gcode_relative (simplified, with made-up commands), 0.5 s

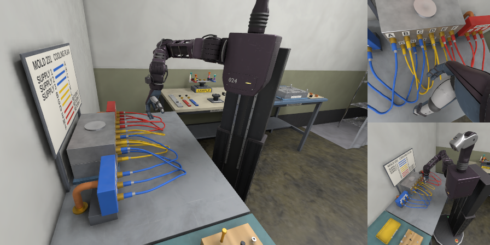R 272 -311 243, 10 59 -80, 6 -81 -59, 66, tips 12 0 105, 20 78 105, 5 78 105, -8 34 56, -18 33 50. Base. Camera 821 199 572, -75 -49 -44, -57 82 7

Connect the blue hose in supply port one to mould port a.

M2
